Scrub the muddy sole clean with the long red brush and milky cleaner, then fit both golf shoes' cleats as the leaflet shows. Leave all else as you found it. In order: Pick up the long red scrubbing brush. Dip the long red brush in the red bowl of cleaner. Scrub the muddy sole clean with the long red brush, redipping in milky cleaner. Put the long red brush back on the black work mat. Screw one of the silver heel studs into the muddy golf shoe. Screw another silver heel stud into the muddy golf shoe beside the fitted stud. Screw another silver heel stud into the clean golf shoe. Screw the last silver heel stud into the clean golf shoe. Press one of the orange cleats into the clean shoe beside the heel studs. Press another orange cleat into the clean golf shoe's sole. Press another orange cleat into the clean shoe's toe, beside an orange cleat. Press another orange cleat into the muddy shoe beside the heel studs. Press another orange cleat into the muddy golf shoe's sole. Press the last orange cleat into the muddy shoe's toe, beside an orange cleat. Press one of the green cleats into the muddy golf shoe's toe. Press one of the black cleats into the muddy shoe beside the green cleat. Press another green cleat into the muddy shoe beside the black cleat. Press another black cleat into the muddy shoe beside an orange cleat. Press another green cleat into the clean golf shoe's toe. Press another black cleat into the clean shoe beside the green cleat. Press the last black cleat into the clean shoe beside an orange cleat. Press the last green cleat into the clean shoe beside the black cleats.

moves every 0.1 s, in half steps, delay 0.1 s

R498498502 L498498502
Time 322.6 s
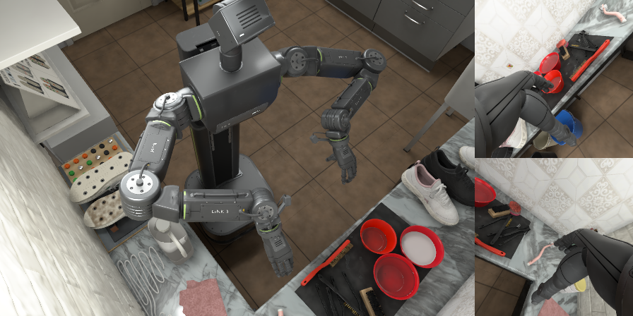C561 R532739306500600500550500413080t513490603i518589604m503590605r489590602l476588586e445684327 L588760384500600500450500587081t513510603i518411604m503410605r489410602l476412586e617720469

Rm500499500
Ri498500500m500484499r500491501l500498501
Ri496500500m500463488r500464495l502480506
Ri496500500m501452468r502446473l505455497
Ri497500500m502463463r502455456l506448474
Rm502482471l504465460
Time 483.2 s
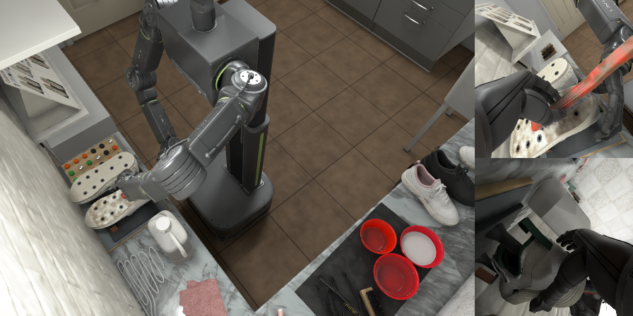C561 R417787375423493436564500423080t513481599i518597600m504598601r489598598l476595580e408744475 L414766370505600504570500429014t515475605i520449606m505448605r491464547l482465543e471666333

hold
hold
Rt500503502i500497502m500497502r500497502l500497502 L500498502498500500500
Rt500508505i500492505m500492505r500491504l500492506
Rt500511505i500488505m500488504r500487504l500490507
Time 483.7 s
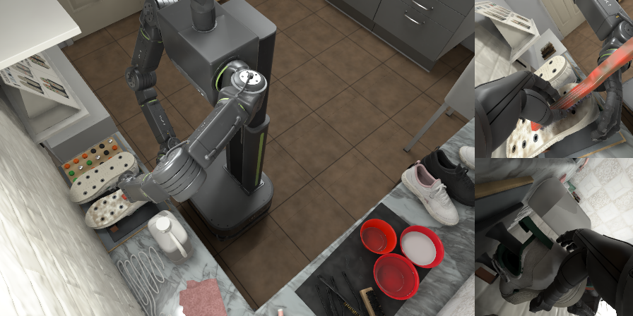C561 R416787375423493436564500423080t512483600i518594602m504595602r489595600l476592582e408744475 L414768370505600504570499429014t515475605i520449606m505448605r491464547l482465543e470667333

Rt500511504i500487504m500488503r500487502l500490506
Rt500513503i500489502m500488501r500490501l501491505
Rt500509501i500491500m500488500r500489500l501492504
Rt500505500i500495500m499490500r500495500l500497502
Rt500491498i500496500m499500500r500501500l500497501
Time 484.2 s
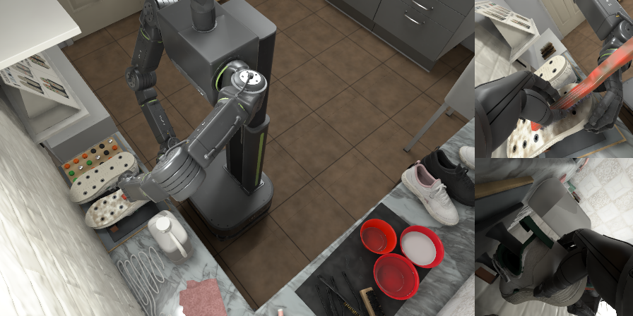C561 R416787375423493436564500423069t513496604i518577605m504578605r489579602l477579590e408744475 L414768370505600503570499429014t515475605i520449606m505448605r491464547l482465543e470667333

Rt500507501i500497500m500499500r500499500l500495502
Rt500523501i499491500m500496500r500497500
Rt501538499i499485499m500491499r500496500
Rt501539497i499483499m500489499r500494500l500498501
Rt501538496i500482499m500488499
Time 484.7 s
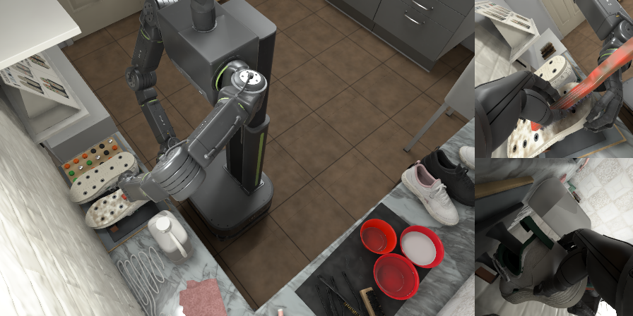C561 R416787375423493436564500423065t514498605i517574605m503578605r489579602l477576592e408744476 L414768371505600503570499429014t515475605i520449606m505448605r491464547l482465543e470667333

Rt500538496i500482499l501497501
Rr501494501
hold
hold
L485502485
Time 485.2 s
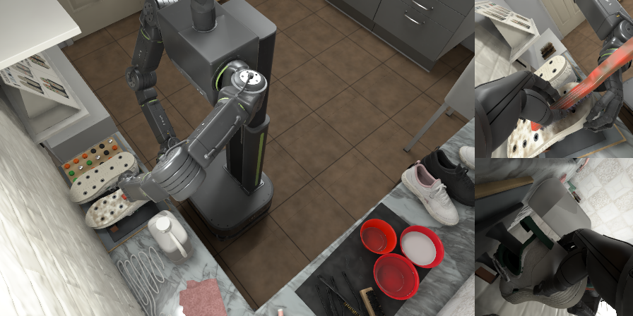C561 R417787375423493436564500423064t514498605i517573605m503577605r489578602l477575592e408744476 L414768370505600503570499429014t515475605i520449606m505448605r491464547l482465543e470667333

L454506456
L462506457502500500500
Rt498538496r501495500 L510502498
L564498544
L597496570
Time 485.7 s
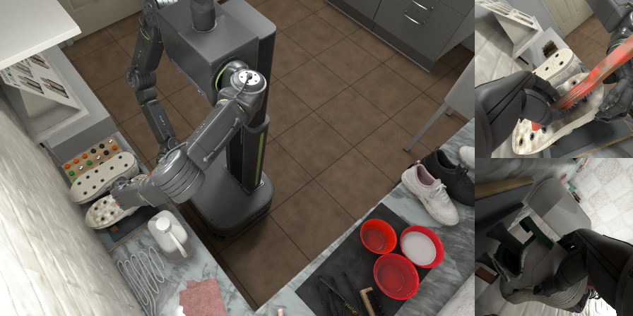C561 R417787375423493436564500423064t513498605i517573605m503577605r490578602l477575592e408744476 L412768368505600504570500429014t515474605i520449605m505448605r491464547l482465543e471668332

L570496549
L508502500
L446506450
L411510421
L436508442
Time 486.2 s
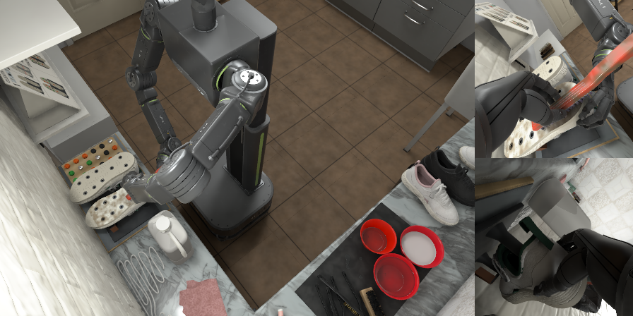C561 R417787375423493436564500423064t513498605i518573605m503577605r490578602l477575592e408744475 L413769367505600504570500429013t515474605i520449605m505448605r491464547l482465543e471669332

L498502494
L560498544498500502500
L595494570
L570496551
L508502502
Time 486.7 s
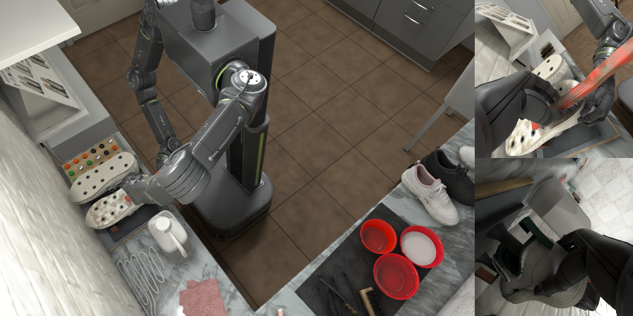C561 R417787375423493436564500423064t513498605i518573605m503577605r490578602l478575592e408744476 L421768371504600504570500429014t514474605i520449605m505448605r491464547l482465543e474666331

L446508452
L411510423
L436508442
L498502492
L558498542
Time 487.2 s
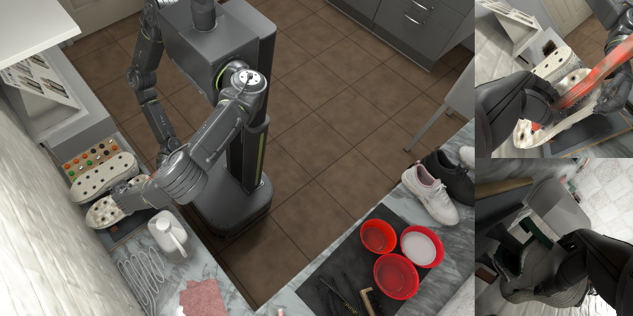C561 R417787375423493436564500423064t513498605i518573605m503577605r490578602l478575592e408744475 L410769362505600504570500429014t515474605i520449605m505448605r491464547l482465543e471670332

L595496570
L570496553
L508502502
L446506452
L411510423
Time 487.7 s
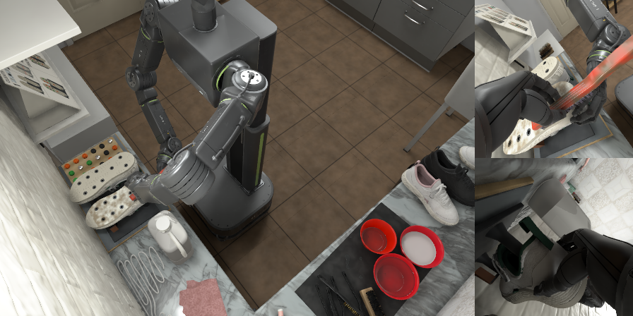C561 R417787375423493436564500423064t513498605i518573605m503577605r490578602l478575592e408744475 L418768367504600504570500429014t515474605i520449605m505448605r491464547l482465543e474667331

hold
L496502494
L558498546
L593496575
Rt500538496r499495500l499498501 L570496555
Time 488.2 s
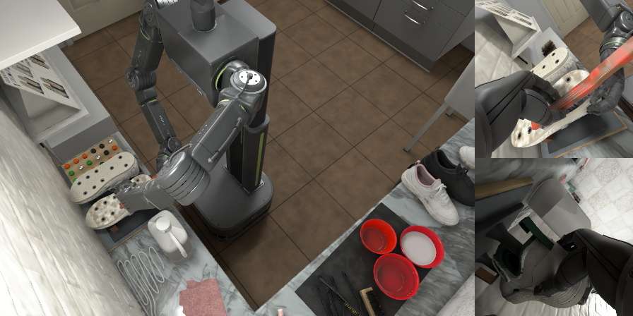C561 R417787375423493436564500423064t513498605i518573605m503577605r490578602l478575592e408744476 L418768366504600504570500429014t514474605i520449605m505448605r491464547l482465543e474667331

L508502506
L446506456
L409510425
L434508446
L496502498
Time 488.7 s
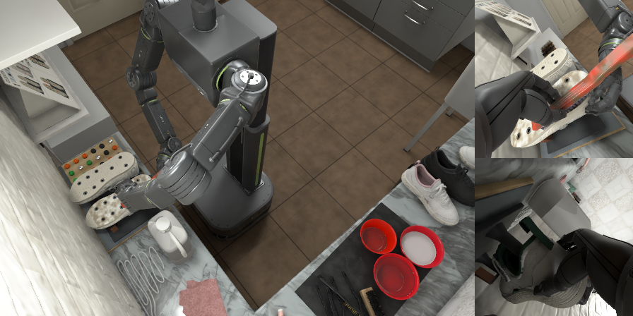C561 R417787375423493436564500423064t513498605i518573605m503577605r489578602l477575592e408744475 L411769361505600504570500429014t515474605i520449605m505448605r491464547l482465543e472670332

L558498548
L593494577
L568496557
L506502506
L444508456
